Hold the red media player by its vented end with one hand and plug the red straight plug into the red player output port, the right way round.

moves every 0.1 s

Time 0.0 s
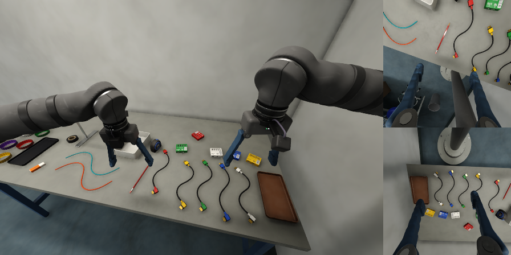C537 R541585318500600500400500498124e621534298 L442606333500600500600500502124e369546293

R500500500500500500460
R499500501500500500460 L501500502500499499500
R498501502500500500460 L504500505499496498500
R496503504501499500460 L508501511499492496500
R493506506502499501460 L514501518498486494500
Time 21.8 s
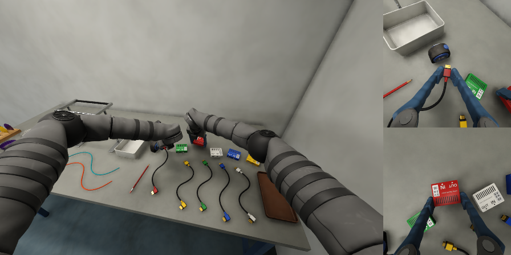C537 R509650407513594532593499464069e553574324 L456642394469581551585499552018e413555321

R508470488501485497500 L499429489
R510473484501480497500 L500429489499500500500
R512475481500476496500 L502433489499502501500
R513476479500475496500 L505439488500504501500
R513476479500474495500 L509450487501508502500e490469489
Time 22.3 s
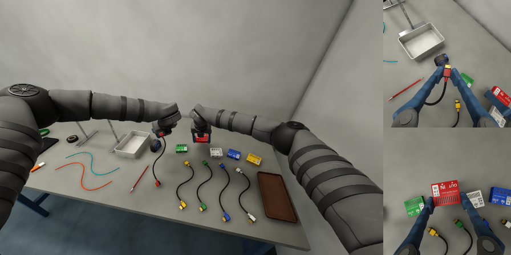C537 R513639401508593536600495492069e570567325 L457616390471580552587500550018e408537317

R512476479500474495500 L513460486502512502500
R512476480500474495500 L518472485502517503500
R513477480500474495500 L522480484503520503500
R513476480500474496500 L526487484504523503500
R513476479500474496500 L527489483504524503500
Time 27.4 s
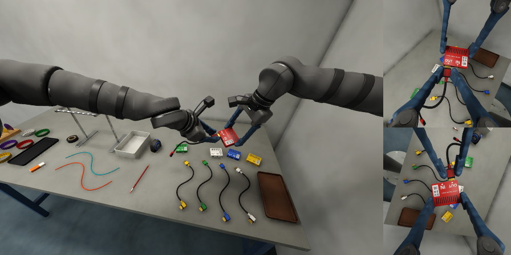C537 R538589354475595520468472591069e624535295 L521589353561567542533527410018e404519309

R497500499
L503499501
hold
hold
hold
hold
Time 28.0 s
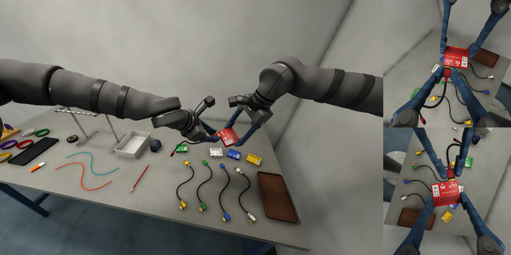C537 R538589354475595520468472590069e624535295 L521589354561567542533527410018e404519309

L504500501
R496501498 L505500501
R495501498499498500500 L506500502501501499500
L507499502
R494501498499497501500 L508499502501501498500
R494501497 L508499502
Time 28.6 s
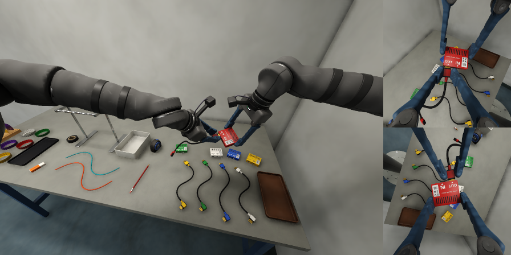C537 R538589354475595520468473591069e624535295 L522589354561567543533528410018e404519310

R494501497 L508499502
hold
hold
R496499497 L505498501
R497499498500499501500 L503498500500500500500
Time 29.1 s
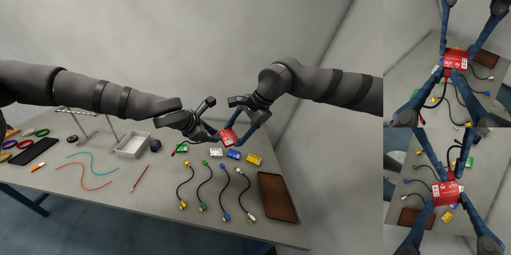C537 R538590354475595520467473590069e624535295 L522589354561567542533527410018e405519310

R499498498 L502497500
R500498499500500501500 L501498499
L500498500500500500500
R501499500500501500500 L499499499
R501499500
hold
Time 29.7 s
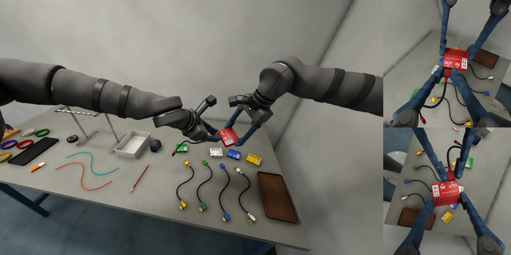C537 R538589354474595520468472590069e624535295 L522589354561567542533527409018e405519310

hold
hold
R500500500 L499500500500500501524
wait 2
R500500500500500500500
hold
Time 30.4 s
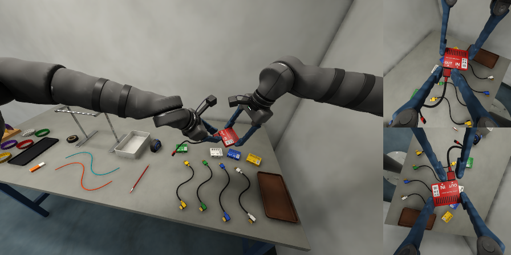C537 R538589354475595520468472591069e624535295 L522589354561567542532528409034e405518310

hold
hold
L498497498
L494494496
L488487491
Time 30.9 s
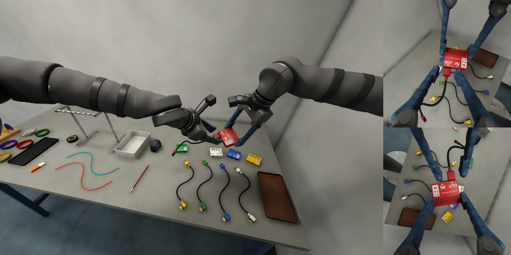C537 R538589354475595520468472591069e624535295 L521588353561567542532528409042e404518309

R500500501 L482481488
R498502505500502501500 L479474485
R494505512499505502500 L478469484
R488511525497511503500 L483464488500500500500
R483516537495516504500 L489464492
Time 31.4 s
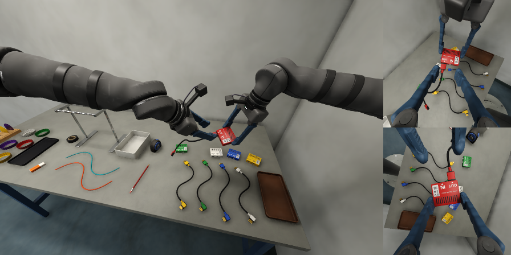C537 R536591358474595520474474593069e622535297 L513576348561567543533528410042e396512302

R479520547494520505500 L495473496
R477523552494523505500 L499485498
R475523555494524505500
R474524556494524505500
R474524556494524506500
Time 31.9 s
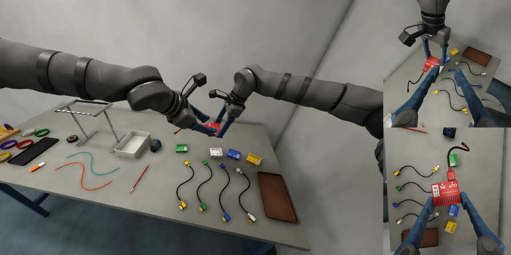C537 R527600379474595518505483598069e608540310 L513571347561567542532528410042e395508299

R475524556494525506500
R475524556495525506500
R475524556495525506500
R475526554495524505500
R477528551495523505500
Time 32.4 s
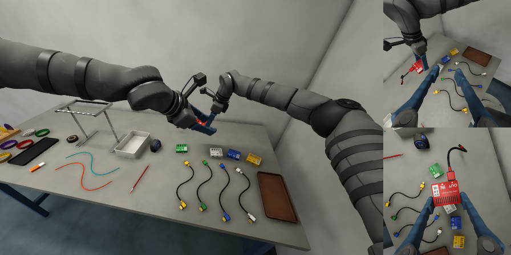C537 R517610401473595518538494592069e587547321 L513571347561567542533528410042e395508299

R480533543495520504500
R485539532496517504500
R491548518498512503500 L500500500
R497555506499508502500
R502562495
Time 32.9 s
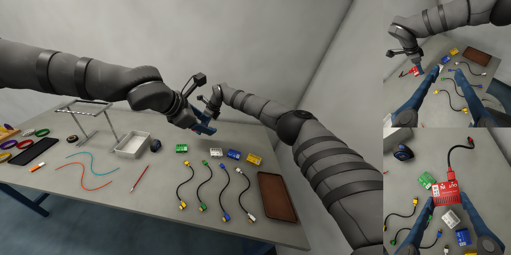C537 R512627410472594518555501584069e570558325 L513571347561567542532528410042e395508299

R506567488
R507567484501501500500
R506564484
R504553489
R502542494
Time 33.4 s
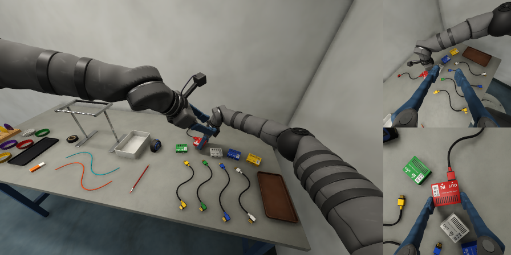C537 R514652405472594519556500583069e575571323 L513571347561567542532528410042e395508299

R501527498
R500516499
R500507500
hold
hold
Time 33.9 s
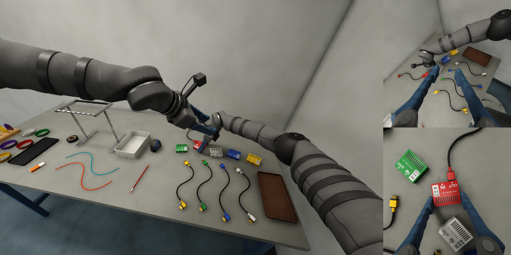C537 R514657405472594519556500583069e574575323 L513571347561567542532528410042e395508299

hold
R500501500499500500521
hold
hold
hold
hold
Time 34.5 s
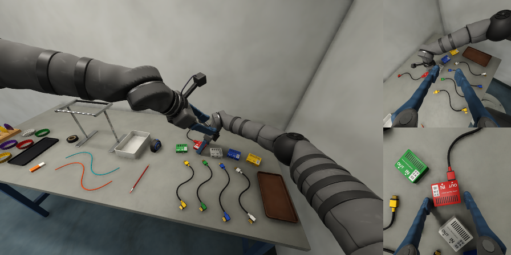C537 R515658405472594518556501583090e573576323 L513571347561567542532528410042e395508299

hold
R500497499
R501492498
R503482497
R506470495
R507458492
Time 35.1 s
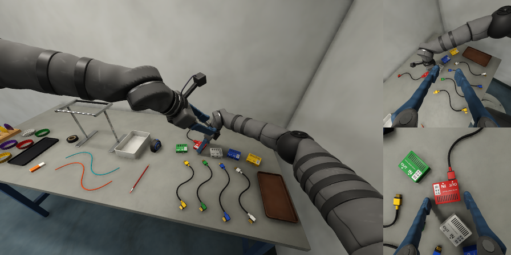C537 R515653404472594518556501583090e576573323 L513571347561567542532528410042e395508299

R509447487
R508447484500500500500
R507455486
R505470489
hold
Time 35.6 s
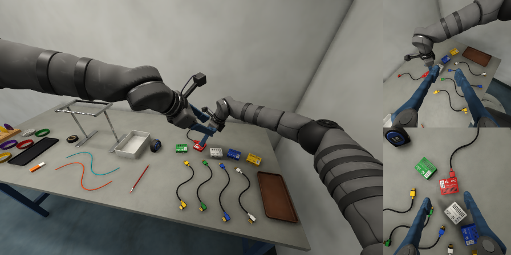C537 R518635399472594519556500583090e587562321 L513571347561567542532528410042e395508299

hold
R500498499
hold
hold
hold
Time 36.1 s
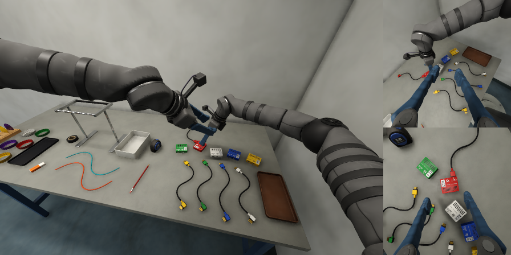C537 R518633398472594518556500583090e588561321 L513571347561567542532528410042e395508299

hold
hold
hold
hold
hold
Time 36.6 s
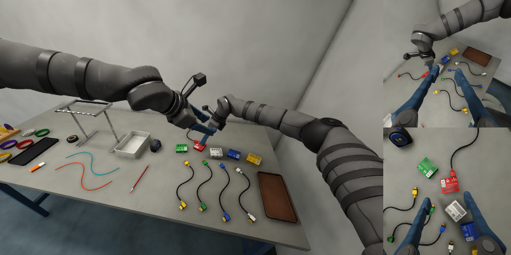C537 R518633398472594518556500583090e588561321 L513571347561567542532528410042e395508299

hold
hold
hold
hold
hold
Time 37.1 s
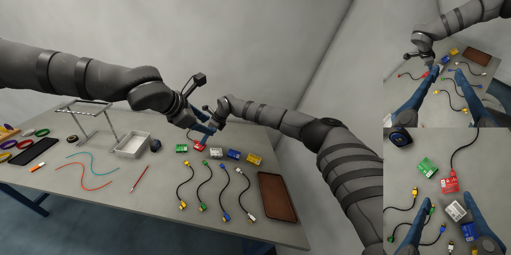C537 R518633398472594518556500583090e588561321 L513571347561567542532528410042e395508299

done
